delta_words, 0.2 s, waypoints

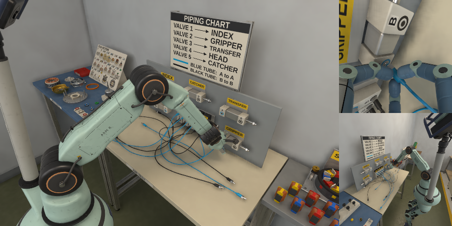R 257 720 819, 39 72 57, -60 67 -44, 10, tips 0 -12 131, 12 5 132, -12 6 132. Base. Camera 799, 0 55 84, 100 0 0

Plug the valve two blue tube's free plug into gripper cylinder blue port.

R right 5 up 1 away 5 tipaway 5 cw 1 tipright 5 close 10t500500500i491498494m509498495 B500500500
